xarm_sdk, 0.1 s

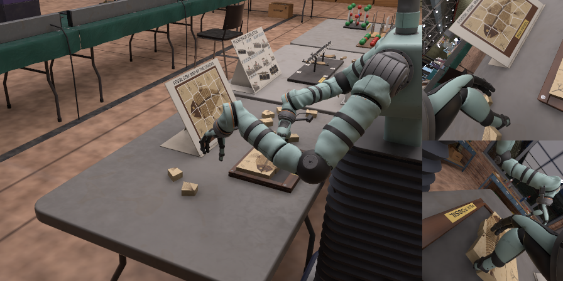R 368 60 43, 0 23 -97, -2 97 23, 65, tips 13 0 105, 18 77 106, 3 78 105. L 521 304 103, 0 0 -100, -94 34 -1, 56, tips 13 -5 105, 18 -73 105, 3 -74 106. Base. Camera -55 1443 771, 41 -80 -44, -88 -47 2
right.set_servo_cartesian([367.6, 59.7, 43.0, 167.0, 0.1, -178.7])
right.set_gripper_position(687)
right.move_thumb(12.7, 0.1, 104.5)
right.move_index(17.8, 77.3, 105.6)
right.move_middle(3.2, 78.3, 105.4)
left.set_servo_cartesian([520.6, 303.6, 103.1, -179.7, 0.0, -109.9])
left.set_gripper_position(591)
left.move_thumb(13.0, -4.8, 104.7)
left.move_index(17.7, -73.3, 105.4)
left.move_middle(3.1, -73.7, 105.7)
base.move(0.0, 0.0, 0.0)

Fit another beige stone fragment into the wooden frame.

right.set_servo_cartesian([367.5, 57.9, 42.5, 167.0, 0.1, -178.7])
right.set_gripper_position(676)
right.move_thumb(12.7, 0.4, 104.6)
right.move_index(17.7, 78.0, 105.6)
right.move_middle(3.2, 78.6, 105.3)
left.set_servo_cartesian([520.7, 303.7, 103.1, -179.7, 0.0, -109.9])
left.set_gripper_position(587)
left.move_thumb(13.0, -4.4, 104.7)
left.move_index(17.7, -73.0, 105.4)
left.move_middle(3.2, -73.5, 105.7)
base.move(0.0, -0.2, 0.0)
